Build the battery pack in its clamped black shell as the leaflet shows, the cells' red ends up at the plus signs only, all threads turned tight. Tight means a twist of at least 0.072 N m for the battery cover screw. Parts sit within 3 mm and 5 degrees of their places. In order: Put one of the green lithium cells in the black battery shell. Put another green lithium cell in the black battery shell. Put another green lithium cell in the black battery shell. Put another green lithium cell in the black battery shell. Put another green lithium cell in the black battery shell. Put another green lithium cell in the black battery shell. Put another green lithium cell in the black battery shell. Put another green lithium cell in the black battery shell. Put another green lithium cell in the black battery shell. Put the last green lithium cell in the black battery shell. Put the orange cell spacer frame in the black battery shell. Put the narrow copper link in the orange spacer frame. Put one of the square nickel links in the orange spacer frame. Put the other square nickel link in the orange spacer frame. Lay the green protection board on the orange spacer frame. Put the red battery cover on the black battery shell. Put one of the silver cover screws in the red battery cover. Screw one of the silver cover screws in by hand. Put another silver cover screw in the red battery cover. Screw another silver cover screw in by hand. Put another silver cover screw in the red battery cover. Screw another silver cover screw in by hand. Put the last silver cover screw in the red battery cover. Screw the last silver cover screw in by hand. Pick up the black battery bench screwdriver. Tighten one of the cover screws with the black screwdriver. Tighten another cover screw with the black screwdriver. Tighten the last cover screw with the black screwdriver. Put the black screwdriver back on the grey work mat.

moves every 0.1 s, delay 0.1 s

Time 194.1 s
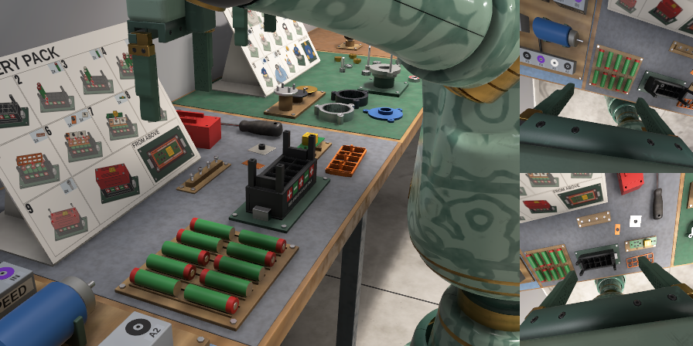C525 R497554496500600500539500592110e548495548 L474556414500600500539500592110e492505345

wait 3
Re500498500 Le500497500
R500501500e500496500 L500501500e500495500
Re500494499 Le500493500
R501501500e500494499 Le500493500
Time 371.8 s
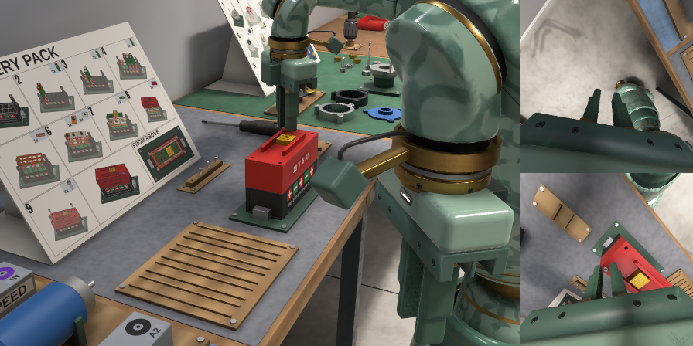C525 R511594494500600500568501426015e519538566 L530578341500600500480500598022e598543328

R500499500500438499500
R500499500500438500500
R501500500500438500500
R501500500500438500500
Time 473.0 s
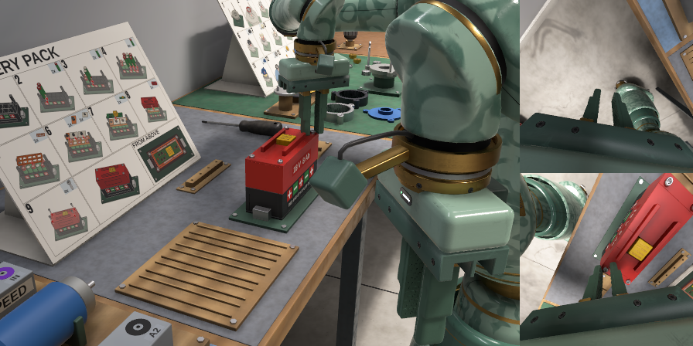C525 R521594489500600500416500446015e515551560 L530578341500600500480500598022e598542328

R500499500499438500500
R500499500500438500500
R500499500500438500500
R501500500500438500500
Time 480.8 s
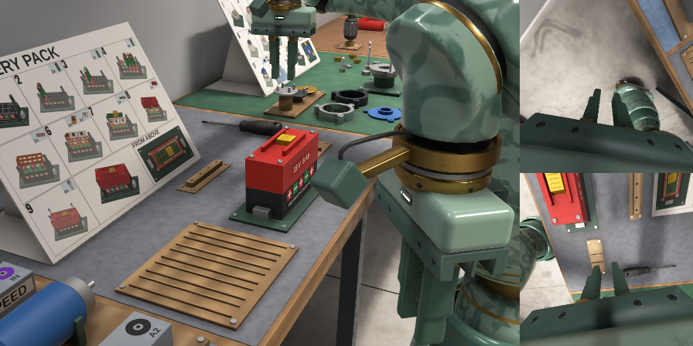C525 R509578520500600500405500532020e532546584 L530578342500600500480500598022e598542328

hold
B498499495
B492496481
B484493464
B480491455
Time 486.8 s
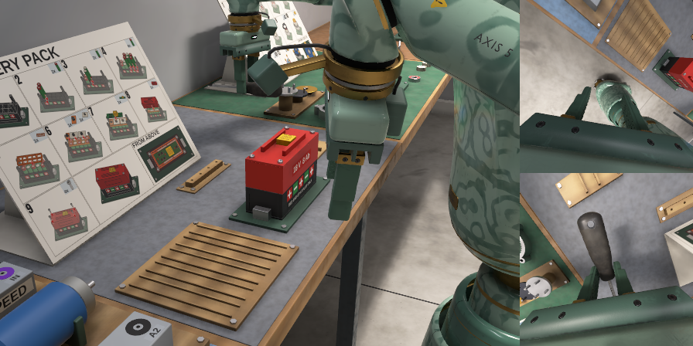C525 R492588550503599490430495429026e551543593 L517569391493596528510472596055e574544337

R510454458491524495500 L491482570518509506500e467503510
R513466448490526495500 L491482570518510506500
R515480441490525494500 L491481570519510506500
R515489438491524495500 L491481570519509506500
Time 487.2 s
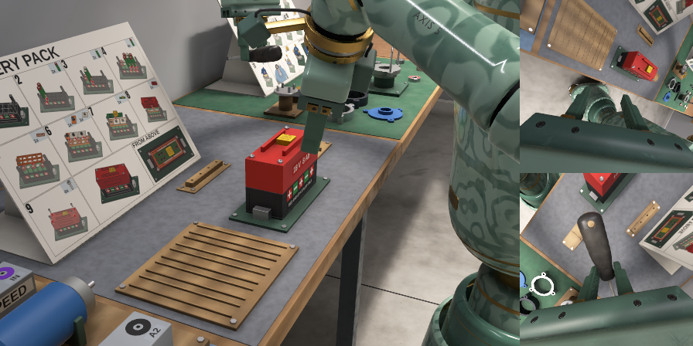C525 R496572534504597478411493455026e547541590 L514563417491587549523454586055e562545341

R515489438491523495500 L490481569518509506500
R515484440491522496500 L491482569518509506500
R513480449492519496500 L491482570518509506500
R510480460493516497500 L491482569518509506500
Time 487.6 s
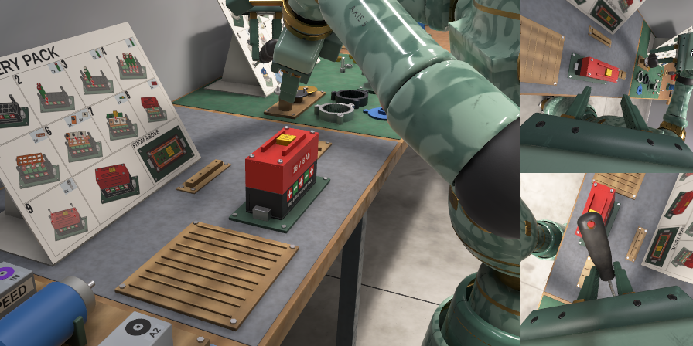C525 R503565507500593464400497491026e538547579 L509555449494569572540435565055e541551355

R507484473495511498500 L491483563517508506500
R504489484497507499500 L493485554515506505500
R502494493 L495489538511504504500
R502497497499501500500 L497493524507503503500
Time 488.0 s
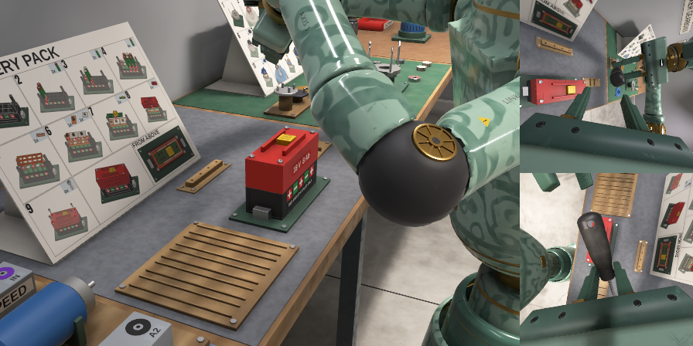C525 R505560497497591459400500506026e535547575 L506549472498553585550427547055e530556367

L498497511
R501500500 L500499504
hold
hold
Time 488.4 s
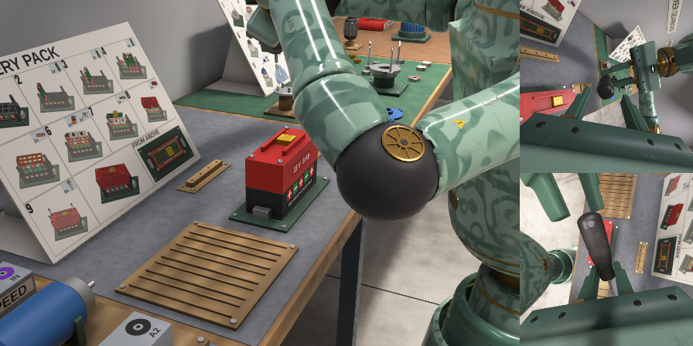C525 R505559496497591458400500507026e535547575 L505547478499548588553426541055e527558372

hold
L498503508501502499500
L496507516501504498500
L497511523500504498500
L499512524500502499500
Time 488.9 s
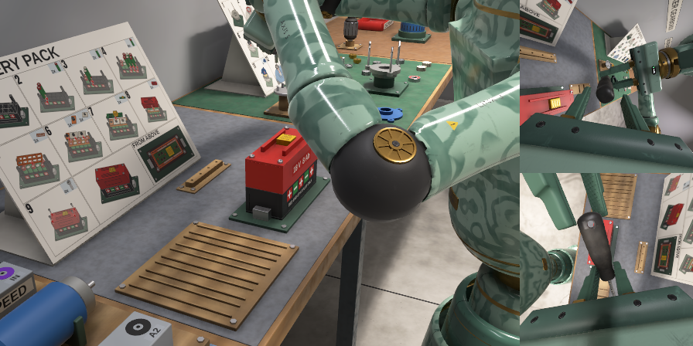C525 R505559496497591458400500507026e535547575 L504549483503547588553424538055e525560377

L501510521
L501507516
L501504509
hold
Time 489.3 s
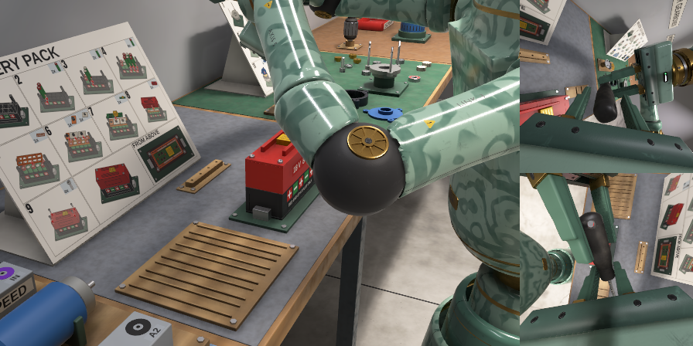C525 R505559496497591458400500507026e535547575 L504553491505547588553424538055e523562383

hold
L501499499500500500460
L501499500500500500460
L501499500500500500460
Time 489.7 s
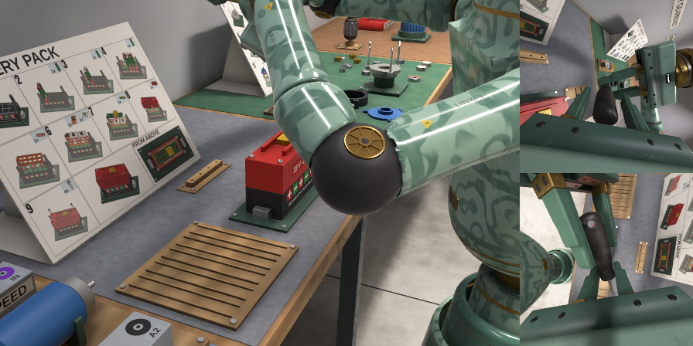C525 R505559496497591458400500507026e535547575 L504554491505547588553424538034e523562383

L501499500500500500490
L501499500500500500490
L501499500500500500490
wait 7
L501499499
hold
hold
R500500500500500500515
hold
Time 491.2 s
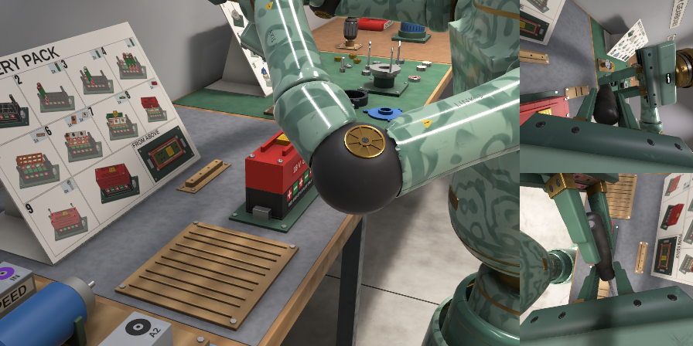C525 R505559496497591458400500506026e535547575 L504554491504547588553424538034e523562383

hold
R501499500
R501494503
R501485507
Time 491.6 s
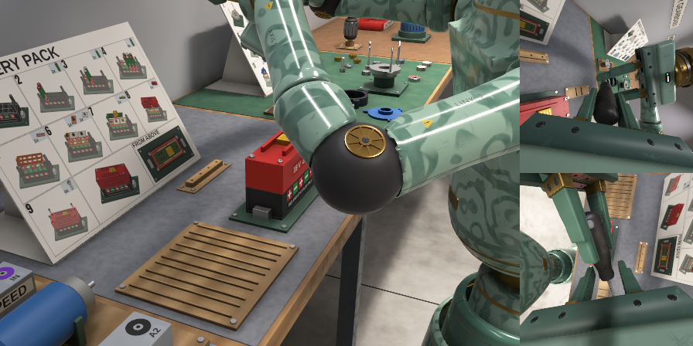C525 R505559497497591458400500506041e535547575 L504553491504547588553424538034e523562382

R499478516
R495475528
R489480541 L503499501497499499500
R482489550 L506498500490497498500
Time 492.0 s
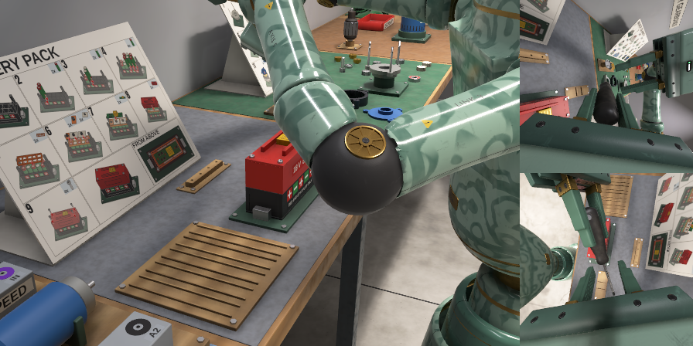C525 R504550505497591458400500506041e537542578 L504554491504547588553424538034e523562382

R480497553 L513496500478493496500
R481500551 L521495499464488494500
R485500542 L525495498455484493500
R490500529 L527497497451482493500
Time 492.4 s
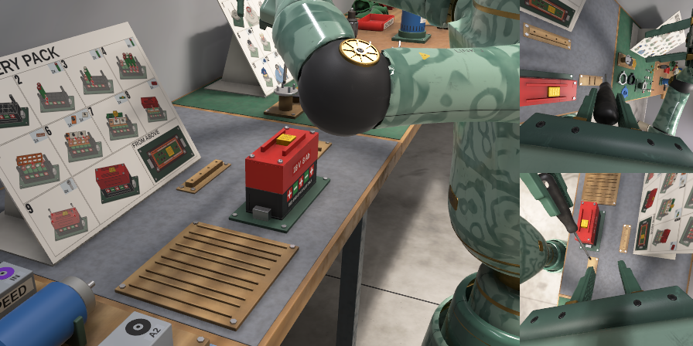C525 R495549526498590458400500506041e545538587 L510552490499577564541442571034e519542387

R494500515 L525498496455483494500
R497500506 L520498497464486495500
L514499498475490496500
L509502499486495498500
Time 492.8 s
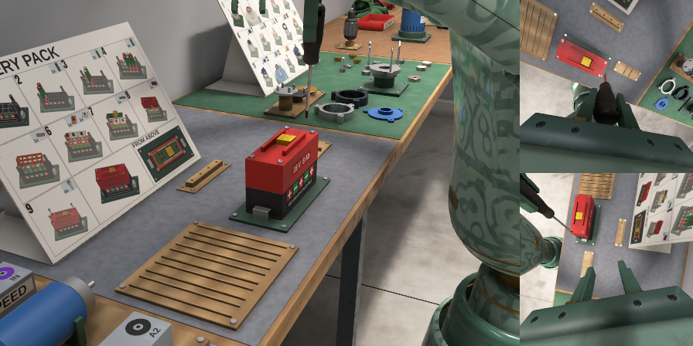C525 R493549532498591458400500506041e547536589 L520552489499600506517494598034e527505414

L505503499494498499500
hold
R501499499
L500499500500500500500
hold
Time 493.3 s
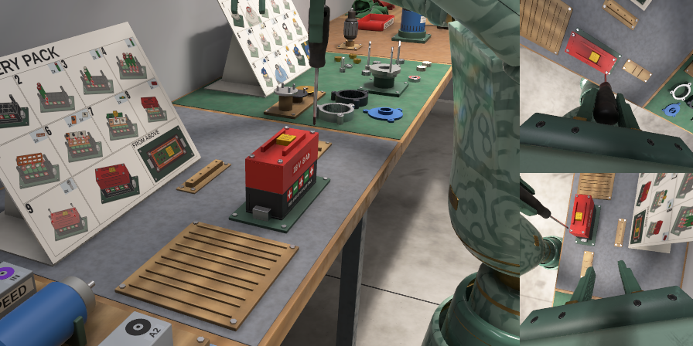C525 R493549532497591458400500506041e547536589 L521553489500600500515500599034e528503417

hold
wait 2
L501502501501500501500
L501503501502500501500
L501504500
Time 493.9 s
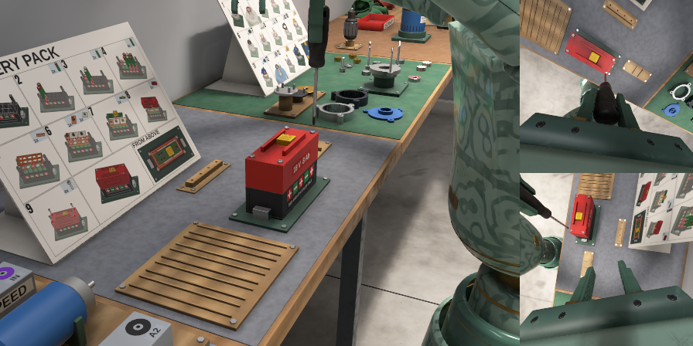C525 R493549532497591458400500506041e547536589 L521554489499600501515499599034e527504417

L501504500501500500500
L501504500
L501504500
L501503499
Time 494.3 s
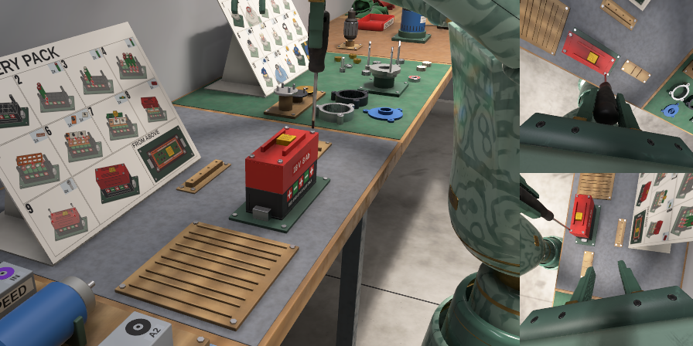C525 R493549532497591458400500506041e547536589 L521556489499600502515498599034e526505416

L500503499
hold
L501500500
hold
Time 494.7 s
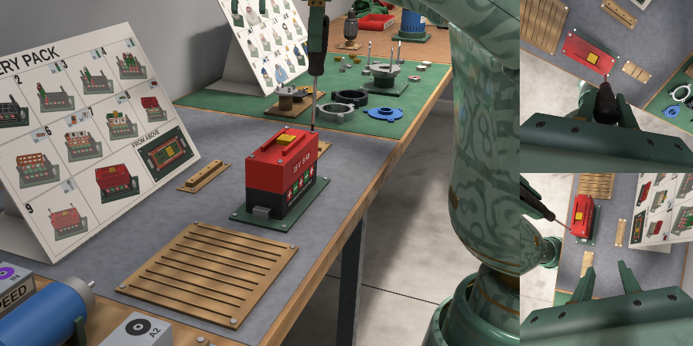C525 R493549532497591458400500506041e547536589 L521557489499600502515498599034e526505416

hold
L501502500
L501503500
L501504500
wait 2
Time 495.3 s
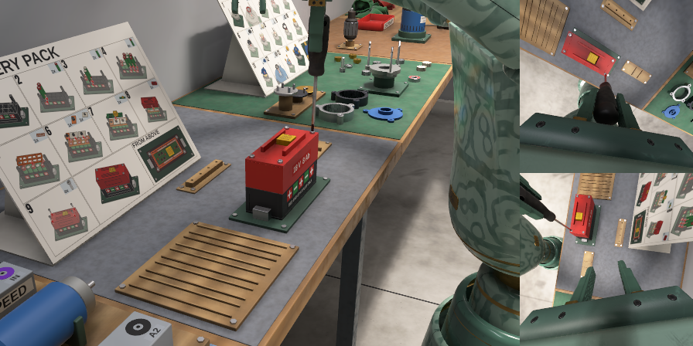C525 R493549532497591458400500506041e547536589 L521557489499600502515498599034e526505416

L501504500500522499500
L500504500500544499500e485527502
L500504500500553499500e484531503
L500504500501554499500e486530504
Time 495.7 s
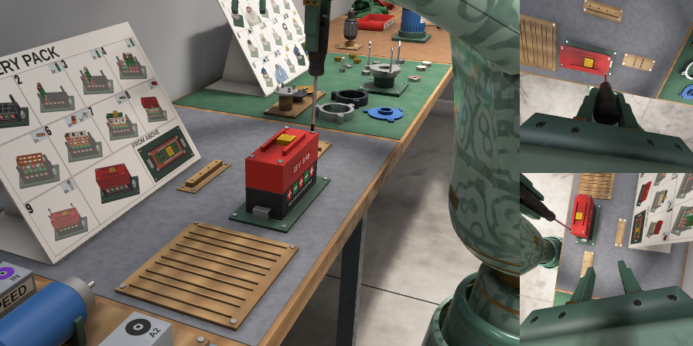C525 R493549532497591458400500506041e547536589 L521557489500600501560499580034e522512417

L501504500501554500500e488530503
L501504500501555500500e489530506
L501503500501555499500e491528507
L500503500501554499500e494520505
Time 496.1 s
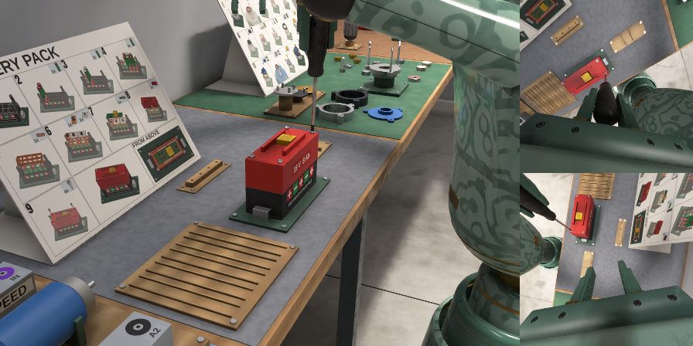C525 R493549532497591458400500506041e547537589 L521557489501600501599499515034e519522420

L501503500501554499500e497511502
L501503500501554499500e499504501
L501503500500555499500e500500501
L501503500500555499500e500500502
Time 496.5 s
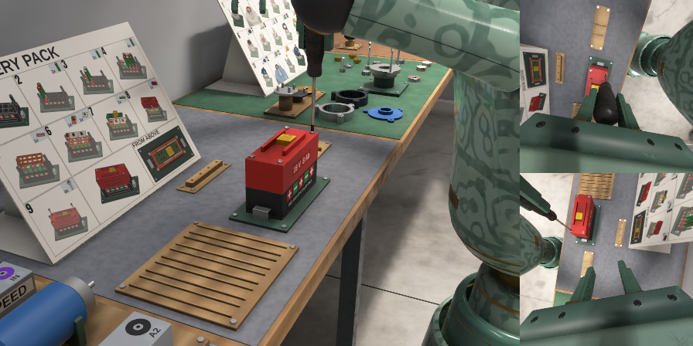C525 R493549532497591458400500506041e547536589 L521557489502600500581499441034e518524420

L501503500500554499500e500501501
L501503500500554499500e500500501
L501503500500555499500e500500502
L501503500500555499500e500500500
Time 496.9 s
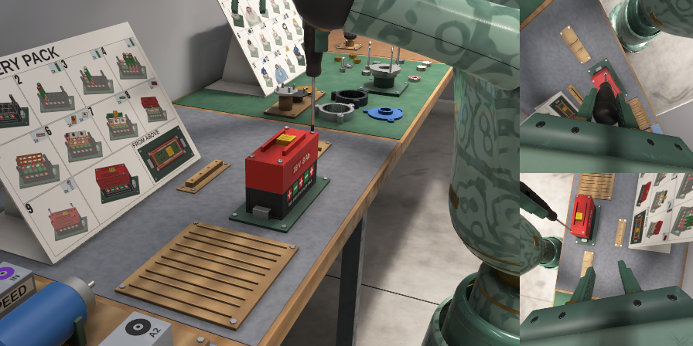C525 R493549532497591458400500506041e547537589 L521557489501600499516499401034e518523421

L501503499500554499500e499503500
L501503499500551500500e500500500
L501503500499534499500
L501503500499516499500
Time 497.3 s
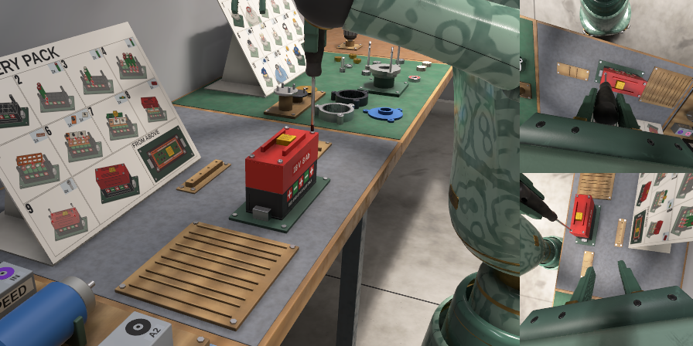C525 R493549532497591458400500506041e547536589 L521557489500600499452499412034e519523421

L501503499499506499500
L501503499500504499500
hold
hold
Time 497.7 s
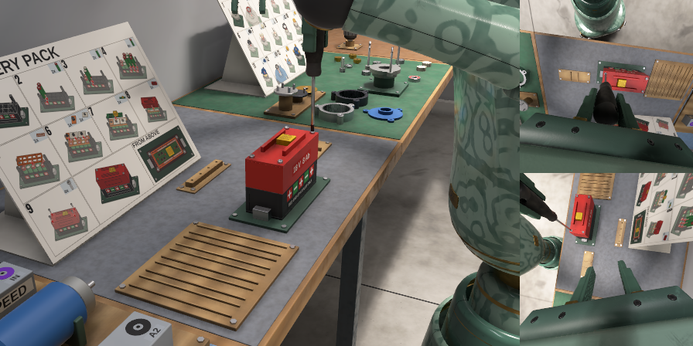C525 R493549532497591458400500506041e547536589 L521557489500600499448499415034e519523421

hold
L501495500499499499500
L501488500499496499500
L501485499500485500500
L501489500501473500500
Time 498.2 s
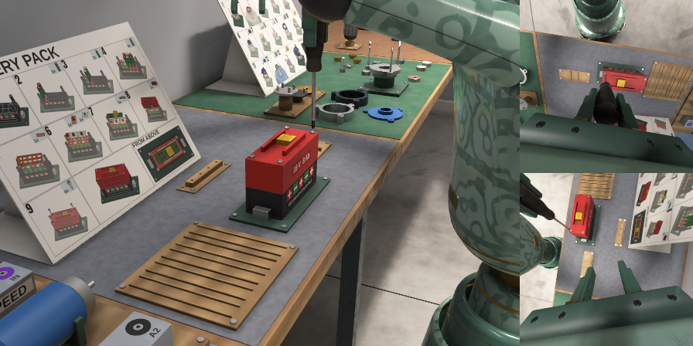C525 R493549532497591458400500506041e547536589 L521554489501600498452499413034e519521421

L498493501501459500500
L496496502501450500500
L494497503501445500500
L493498503500444500500
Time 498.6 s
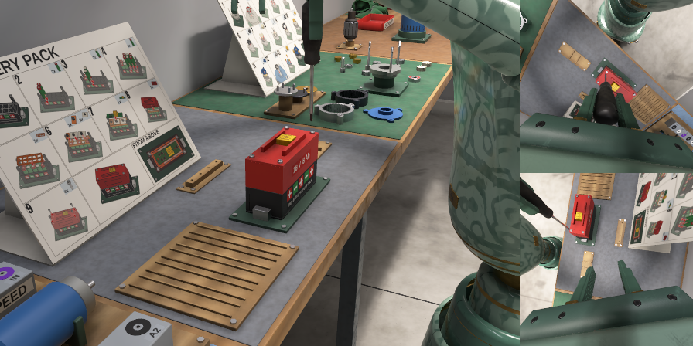C525 R493549532497591458400500506041e547536589 L519552490502600500522500402034e524509419

L493499503500443500500
L493499504500444501500
L493499504500444501500
L493499504500444500500e512485506
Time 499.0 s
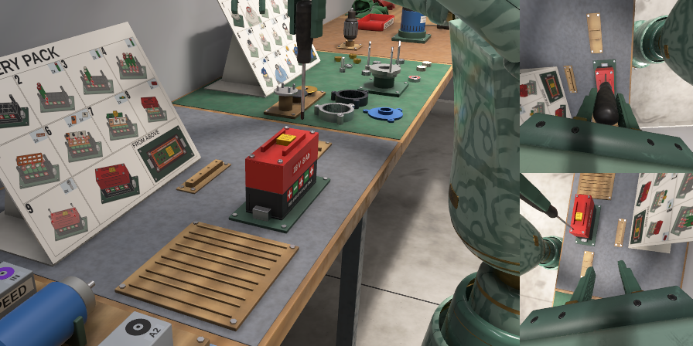C525 R493549532497591458400500506041e547536589 L516552491501600501587500450034e530500420

L493499504500444500500e506494506
L493499504500444500500e501501504
L493499504500443500500e498504505
L493500504500444500500e498504505
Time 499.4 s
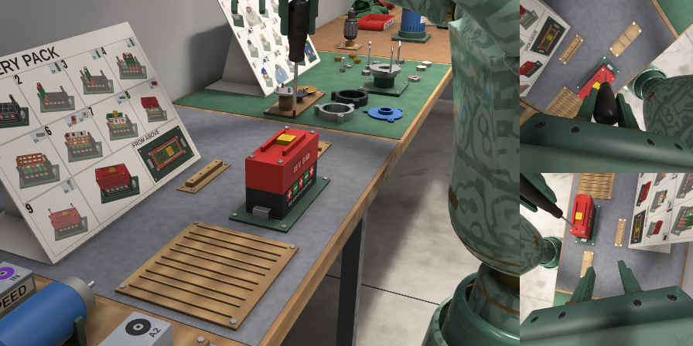C525 R493549532497591458400500506041e547536589 L513552493500600501595500530034e531499423

L493500503500445500500e499503504
L494500503501448500500e498503504
L497501502501456500500e497504502
L499502501501466499500e497504499
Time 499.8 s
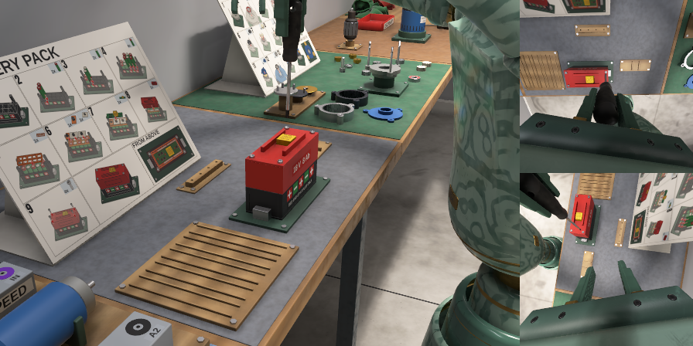C525 R493549532497591458400500506041e547536589 L510552494499600501551499586034e530500424

L500505500501478499500
L500505500501488500500
L501503499
L501500499500499500500
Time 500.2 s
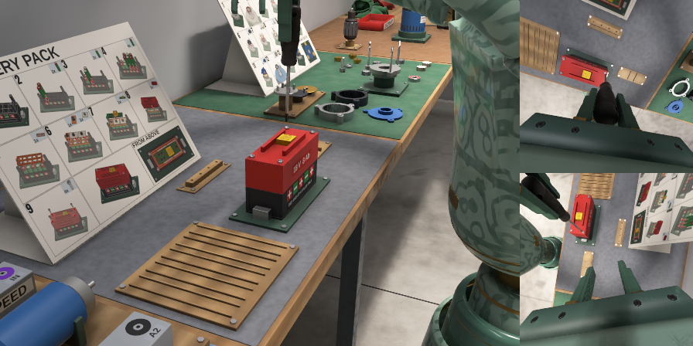C525 R493549532497591458400500506041e547536589 L510554495500600502531498595034e530501424

hold
hold
L501500500
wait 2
L501499500
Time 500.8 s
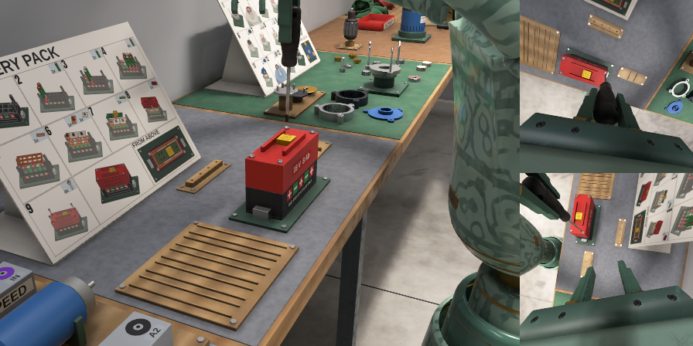C525 R493549532497591458400500506041e547536589 L510554494500600502531498595034e530501424

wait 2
L500501500
L499504499500500499500
L500505499
L500504500
L501504500
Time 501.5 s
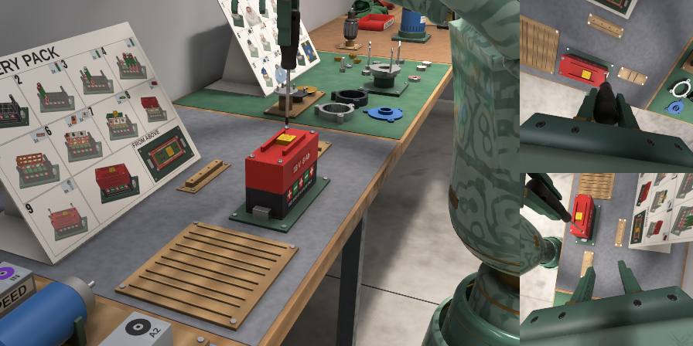C525 R493549532497591458400500506041e547536589 L509556494501600502531498595034e529502424

L501504500
L501504499
L500504500500503500500
L500505500500521500500
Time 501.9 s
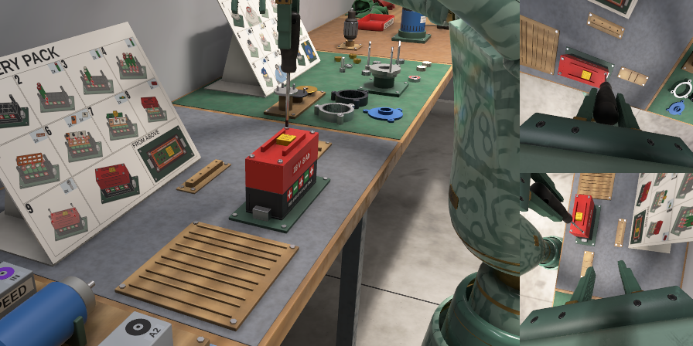C525 R493549532497591458400500506041e547536589 L510557494500600502531498595034e529503424

L500505501500541500500
L501505500500552499500
L500505500500554499500
L501505500501554499500
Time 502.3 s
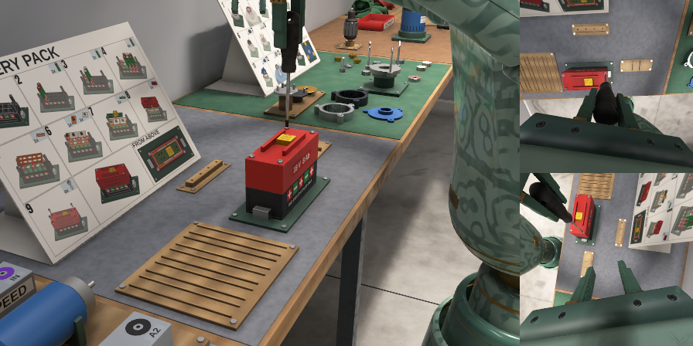C525 R493549532497591458400500506041e547536589 L510557494501600501572499570034e525508424

L501505500501555500500
L501504500501555500500
L501504501500554499500
L501504501500554499500
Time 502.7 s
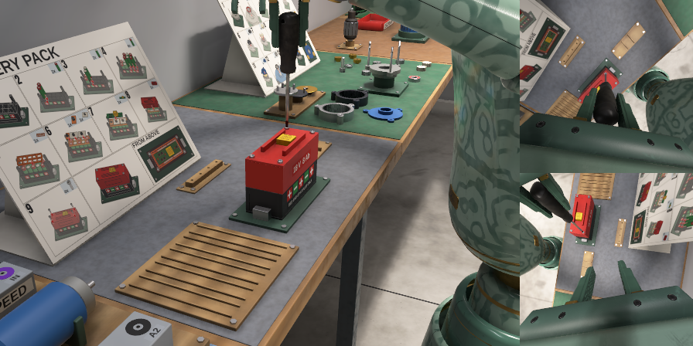C525 R493549532497591458400500506041e547536589 L510557494501600500599499489034e521519425

L501504500501554499500
L501504500501554499500
L501503500501555499500e497511502
L502503500501555499500e499503498
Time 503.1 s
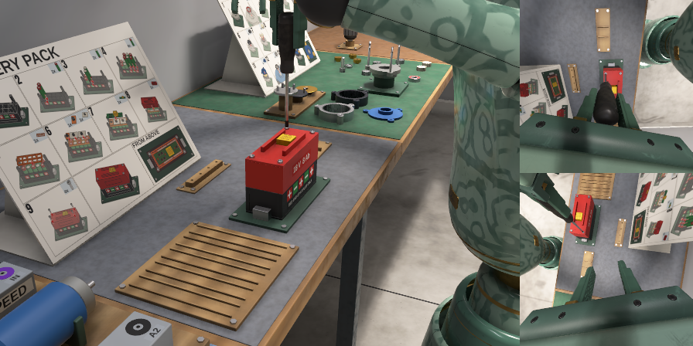C525 R493549532497591458400500506041e547536589 L510557494501600499563498423034e519525428

L502503499501554499500e499502497
L501503500500554499500e499504500
L501503500500554499500e499503501
L501503500500554500500e500500498
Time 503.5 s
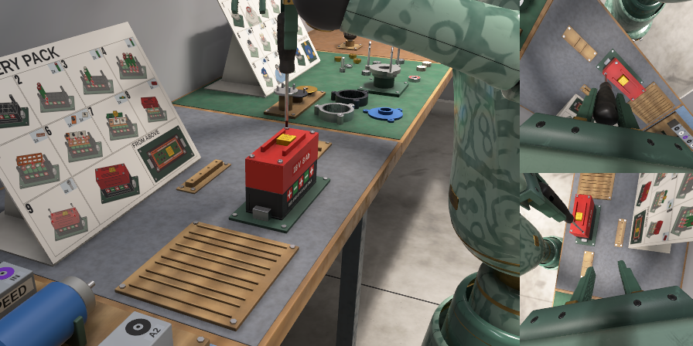C525 R493549532497591458400500506041e547536589 L510557494500600499500499400034e519525427

L501503499500551500500e499502499
L501503499500535499500e499502499
L500503500499517499500
hold
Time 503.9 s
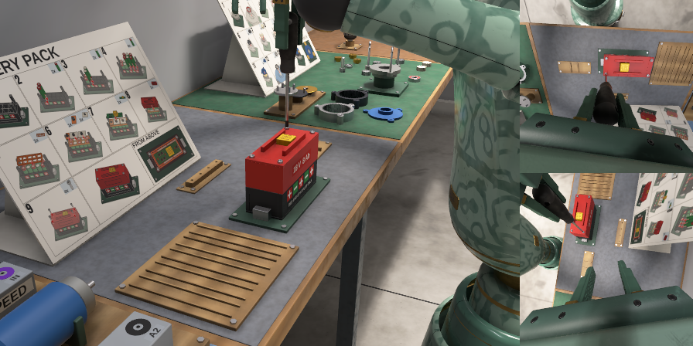C525 R493549532497591458400500506041e547536589 L510557494499600499437499422034e519524427

L501503500500503500500
hold
hold
hold
